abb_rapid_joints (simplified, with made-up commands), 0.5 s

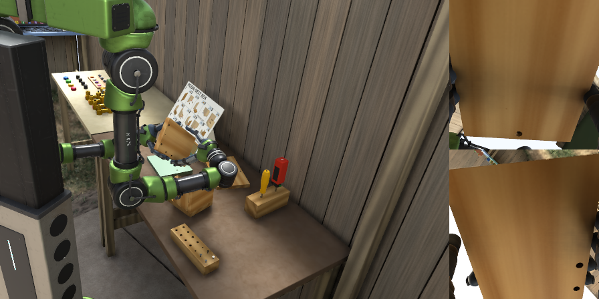R joints 41 -8 101 109 -92 138, 419 -220 1110, 18 97 -19, -69 -1 -72, 126, tips 0 -75 145, 12 75 147, -12 74 146. L joints -34 -3 87 147 -54 100, 382 -190 1144, -19 -96 19, 69 1 72, 119, tips 0 68 146, 12 -69 147, -12 -68 147. Torso joints 759. Base. Camera -684 -748 1781, 83 27 -48, 36 -93 11
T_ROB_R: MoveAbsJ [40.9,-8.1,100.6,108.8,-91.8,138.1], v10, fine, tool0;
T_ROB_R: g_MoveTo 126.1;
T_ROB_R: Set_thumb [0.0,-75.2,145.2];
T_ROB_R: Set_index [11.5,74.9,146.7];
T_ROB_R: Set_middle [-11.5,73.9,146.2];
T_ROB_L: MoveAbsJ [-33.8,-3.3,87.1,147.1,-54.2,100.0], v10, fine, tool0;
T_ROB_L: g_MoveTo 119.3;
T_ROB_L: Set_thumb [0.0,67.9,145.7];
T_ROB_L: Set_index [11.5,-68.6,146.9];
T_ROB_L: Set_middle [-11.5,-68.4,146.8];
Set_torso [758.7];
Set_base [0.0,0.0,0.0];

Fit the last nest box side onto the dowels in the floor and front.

T_ROB_R: MoveAbsJ [47.6,-4.2,98.3,109.4,-97.8,141.7], v100, fine, tool0;
T_ROB_R: g_MoveTo 126.0;
T_ROB_R: Set_thumb [0.0,-74.9,145.3];
T_ROB_R: Set_index [11.5,74.0,146.7];
T_ROB_R: Set_middle [-11.5,73.4,146.4];
T_ROB_L: g_MoveTo 104.7;
T_ROB_L: Set_thumb [0.0,31.6,149.6];
T_ROB_L: Set_index [11.5,-37.5,150.9];
T_ROB_L: Set_middle [-11.5,-36.4,150.7];
Set_base [0.0,0.1,0.0];
